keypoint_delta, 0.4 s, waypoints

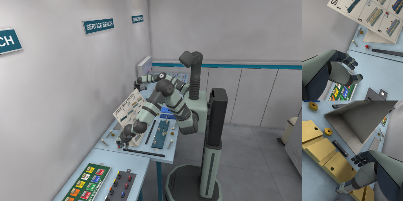R -170 795 1401, 7 99 13, -25 15 -96, 73, tips 12 -3 105, 17 82 105, 4 82 105, -10 82 102. L -199 692 713, 0 100 0, 76 0 -65, 22, tips 12 -22 104, 20 -57 105, 5 -57 105, -9 -34 55. Base. Camera 842, -3 48 88, 100 6 0

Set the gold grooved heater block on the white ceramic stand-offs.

R498527500501499497502499507t500500500i499499500m500500500r500500500 L500500500503500497497500503t500500500i500500500m500500500r500500500 B500500500
